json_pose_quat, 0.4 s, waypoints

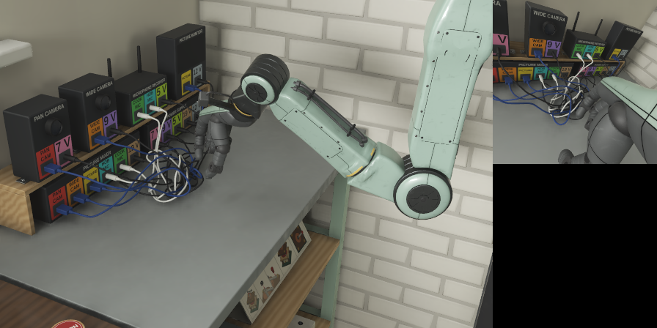R 508 53 136, 19 19 -96, 71 -71 0, 41, tips 19 15 142, 19 97 143, 8 52 90, -13 49 80. Base. Camera -47 1004 707, 39 -80 -46, -90 -45 2
{"arm": {"position": [0.508, 0.053, 0.136], "rotation": [0.051, -0.916, -0.378, -0.123], "gripper": 0.041, "thumb": [0.019, 0.015, 0.142], "index": [0.019, 0.097, 0.143], "middle": [0.008, 0.052, 0.090], "ring": [-0.013, 0.049, 0.080]}, "base": [0.000, 0.000, 0.000]}

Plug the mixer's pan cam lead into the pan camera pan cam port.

{"done": true}
